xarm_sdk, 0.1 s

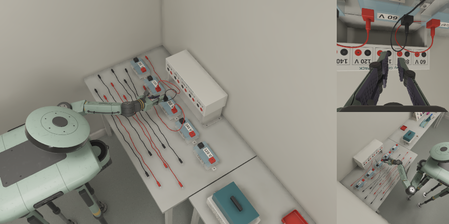R 708 209 188, 90 19 -40, -22 98 -2, 19. Base. Camera 181 -794 1669, 29 49 -82, 86 -51 0
arm.set_servo_cartesian([708.1, 209.4, 188.3, -177.7, 66.4, -165.2])
arm.set_gripper_position(132)
base.move(0.0, 0.0, 0.0)

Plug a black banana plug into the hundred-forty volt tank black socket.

arm.set_servo_cartesian([701.3, 160.7, 185.3, -178.5, 55.6, -154.3])
base.move(-0.2, 0.1, 0.0)
